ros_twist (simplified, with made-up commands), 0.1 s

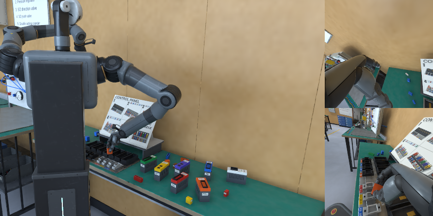R 251 -207 100, -8 41 -91, 98 18 0, 16, tips 17 31 123, 25 63 124, 6 63 125, -14 43 56. L 605 -51 551, 0 0 -100, -100 0 0, 96, tips 17 13 122, 29 -106 123, 6 -107 125, -18 -107 121. Base. Camera -1140 -162 694, 94 -24 -24, -23 -97 4

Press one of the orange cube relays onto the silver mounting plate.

right_twist: {linear: {x: 0.000, y: 0.000, z: 0.000}, angular: {x: 0.00, y: 0.00, z: 0.00}}
right_gripper: {position: 0.001}
right_thumb: {thumb_x: 0.000, thumb_y: 0.000, thumb_z: 0.000}
right_index: {index_x: 0.000, index_y: 0.000, index_z: 0.000}
right_middle: {middle_x: 0.000, middle_y: 0.000, middle_z: 0.000}
right_ring: {ring_x: 0.000, ring_y: 0.000, ring_z: 0.000}
left_twist: {linear: {x: 0.000, y: 0.000, z: 0.000}, angular: {x: 0.00, y: 0.00, z: 0.00}}
left_gripper: {position: 0.096}
left_thumb: {thumb_x: 0.000, thumb_y: 0.000, thumb_z: 0.000}
left_index: {index_x: 0.000, index_y: 0.000, index_z: 0.000}
left_middle: {middle_x: 0.000, middle_y: 0.000, middle_z: 0.000}
left_ring: {ring_x: 0.000, ring_y: 0.000, ring_z: 0.000}
cmd_vel: {linear: {x: 0.145, y: 0.004}, angular: {z: 0.64}}
